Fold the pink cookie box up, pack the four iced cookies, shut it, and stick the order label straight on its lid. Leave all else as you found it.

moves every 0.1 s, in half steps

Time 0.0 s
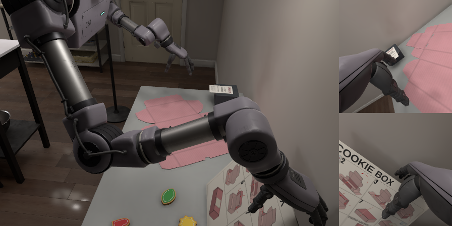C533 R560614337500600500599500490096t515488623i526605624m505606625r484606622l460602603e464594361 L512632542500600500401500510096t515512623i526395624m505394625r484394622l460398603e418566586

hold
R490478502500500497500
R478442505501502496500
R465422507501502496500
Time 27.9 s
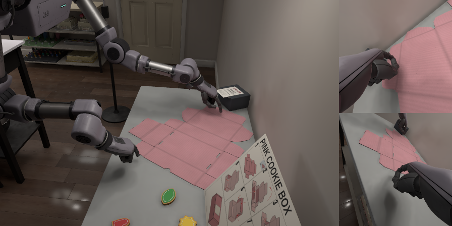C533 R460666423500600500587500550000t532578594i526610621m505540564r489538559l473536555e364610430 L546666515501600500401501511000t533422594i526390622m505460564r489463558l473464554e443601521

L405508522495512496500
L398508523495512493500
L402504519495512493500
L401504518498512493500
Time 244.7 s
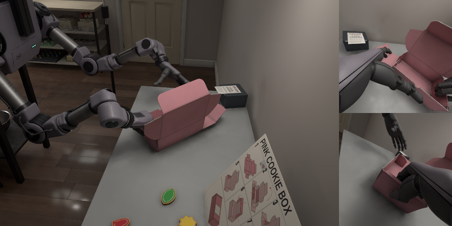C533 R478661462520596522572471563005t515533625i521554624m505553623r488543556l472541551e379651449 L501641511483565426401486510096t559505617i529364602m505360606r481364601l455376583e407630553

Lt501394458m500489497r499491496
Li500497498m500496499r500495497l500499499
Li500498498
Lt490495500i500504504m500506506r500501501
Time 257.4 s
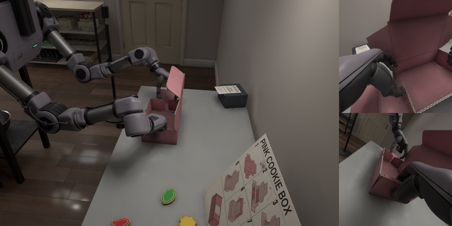C533 R487662460514595529536468588006t513534624i521552624m505557624r488544558l472541551e396635444 L499653518501586449402511517061t515492625i524415626m505417625r489460566l473462560e396639548

Lm500494504
Rr500499498
Lm500493504
hold
Lm500492504
R476552500
R475554502 Lm500491504
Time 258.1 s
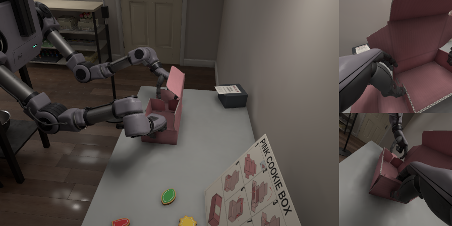C533 R487662460514595529536468588006t513534624i521553624m505557624r488544559l472541551e396635444 L499653518501586449402511517061t515492625i524415626m505417625r489460566l473462560e396639548

R472558502
R472560502 L480544499503502515500m500490504
R470564504
R469568505 L479546500m500488504
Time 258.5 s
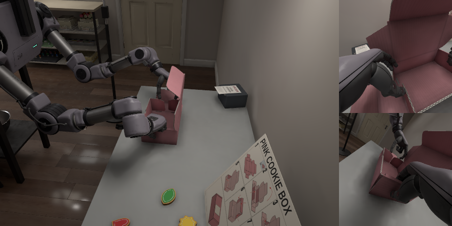C533 R487663460515594529536467587006t513535624i521553624m505558625r488545559l472541551e395636444 L499653517500586449402510517061t515492625i524415626m505418625r489460566l473462560e397639548

hold
R469568505 Lm500486504
Rr500499498 Lm500485503
hold
Lm500484503
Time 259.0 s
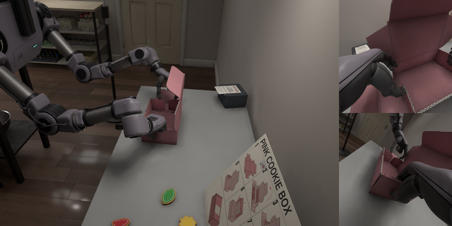C533 R487663460516594529536467587006t513535624i521553624m505558625r488545559l472541551e395636444 L499653517500586449402510517061t515492625i524415626m505417624r489460566l473462560e397639548

hold
Lm500484504
Lm500483504
Rt504521492i499493497m500490496r500499498
R469568508t504519493i500494498m500491496
R470568511t503517494i500495498m500492497 Lm500482504
R471568512t503515495i500496499m500493497 Lm500482503
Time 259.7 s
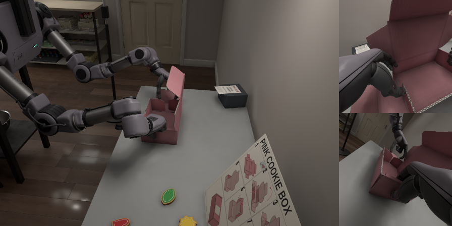C533 R487663460516594529536467587006t513535624i521554624m505558625r488545559l472541551e395636444 L499653517500586449402510517061t515492625i524415626m505417624r489460566l473462560e397639548

R471568515t503514495
R470568517t503514496
R470568517t503513496m500494498 Lm500482503
R470568517i500497499 Lm500481503
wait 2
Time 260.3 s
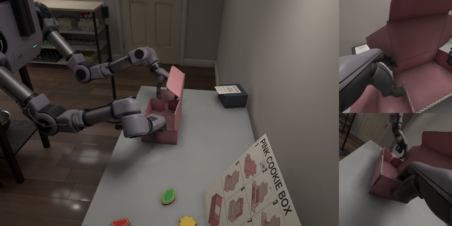C533 R487663460517594529536467587007t513534624i521554624m505558625r488545559l472541551e395637444 L499653517500586449402510517061t515492625i524415626m505417624r489460566l473462560e397639548

R473562516t503513497m500495498 L479534503
R475556513t503512497i500498499 L477524502m500481503
R478548513t503511497 L480514502
R480542512 L485506503
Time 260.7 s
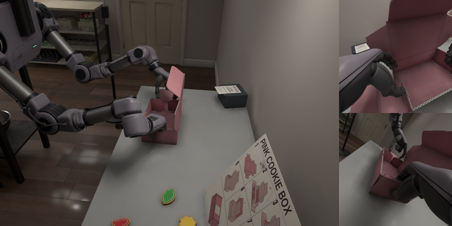C533 R487663460515595529537468587007t513534625i521554624m505558625r488545559l472541551e396636444 L497652517498586450402507517065t515492625i524415626m505409627r489460566l473462560e397639548

R484536510m500496498 L489496501m500487501
R485530508t503511497 L492488501m500493500
R485530508 L492482503m500507500
Ri500499499 L493482505m500514499
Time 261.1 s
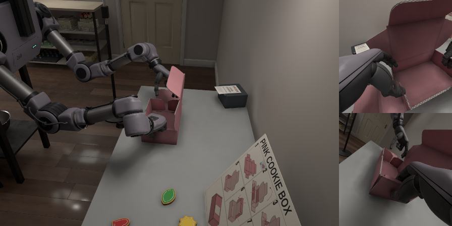C533 R487662460513595529537469587007t513534625i521554624m505558625r488545559l472541551e397634444 L496649517495586450402504517068t515492625i524415626m505403627r489460566l473462560e398637547

Lm500513498
Ri500499500 L495498503m500508498
R485530508
hold
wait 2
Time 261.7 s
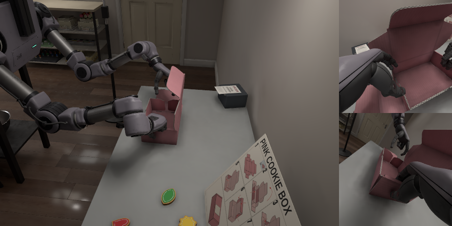C533 R487662460513595528537469587007t513534625i521554625m505558625r488545559l472541551e397634444 L496647517495586450402504517062t515492625i524415626m505414625r489460566l473462560e399636547

L493508505
L490510505
L489508507
hold
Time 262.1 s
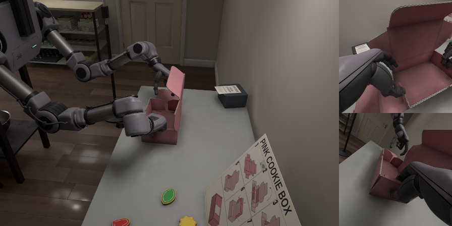C533 R487662460513595529537469587007t513534625i521554625m505558625r488545559l472541551e397634444 L496648518495586450402504517062t515492625i524415626m505414625r489460566l473462560e398637547

hold
hold
L488486492t500504500i500496500m500496500
L482468482501504498500t500508500i501492500m500492500
L487478475501514490500t500511500i501490500m500490500
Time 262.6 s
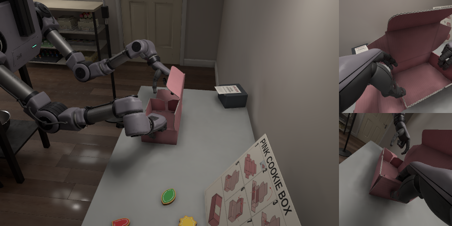C533 R487662460513595529537469587007t513534625i521554624m505558625r488545559l472541551e397634444 L494644515495586450402505519070t515495625i524411626m505411625r489460566l473462560e398636545

L495498475502526483500t500511500i501489500m500489500
L498510475503530481500t500511499i501490499m500489500
L500510476503530481500m500492500
L500512476502530483500i500496499
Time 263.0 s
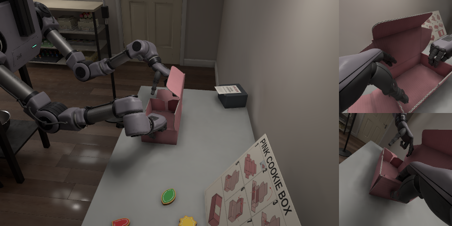C533 R487662460513595528537469587007t513534625i521554624m505558625r488545559l472541551e397634444 L495644509496588452409517539096t515509624i526398625m505397625r489460566l473462560e399635545

L500512476501530480500i500498500
L498510475501530480500
L498510475500530482500
L498510475500530482500
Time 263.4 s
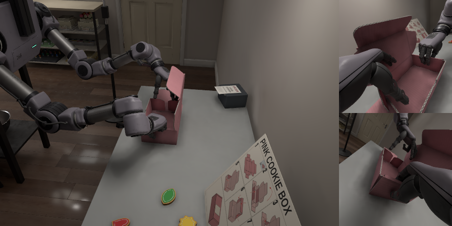C533 R487662460513595528537469587007t513534625i521554624m505558625r488545559l472541551e397634444 L496645504499589454422528556096t515510624i526396625m505396625r489460566l473462560e402633546

L498512475503528481500
L501510474503528481500
L499512473502530483500
L496518470500524484500
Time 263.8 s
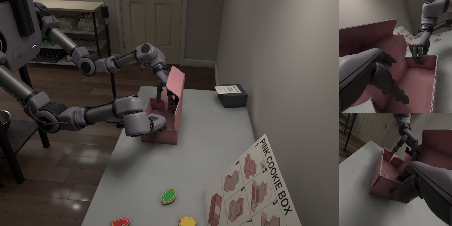C533 R487662460513595528537469587007t513534625i521554624m505558625r488545559l472541551e397634444 L497647496501589455444538574096t515510624i526396625m505396625r489460566l473462560e406628547

L495526466501516490500
L493536459501508496500
L491540458
L490546465500500500500
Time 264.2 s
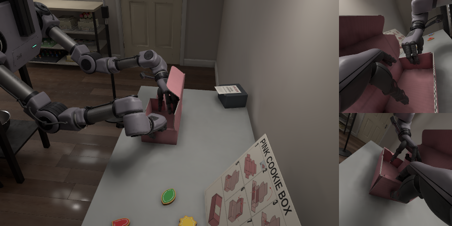C533 R487662460513595528537469587007t513534625i521554624m505558625r488545559l472541551e397634444 L497654487502590456452540578096t515510624i526396625m505396625r489460566l473462560e407624544

L494544476
L497542482
L498538487
L495526496
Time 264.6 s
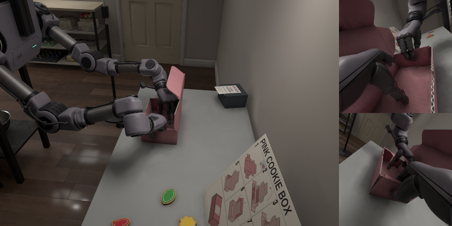C533 R487662460513595528537469587007t513534625i521554624m505558625r488545559l472541551e397634444 L497662482502590456452540578096t515510624i526396625m505396625r489460566l473462560e409621543

L494512500
hold
hold
hold
hold
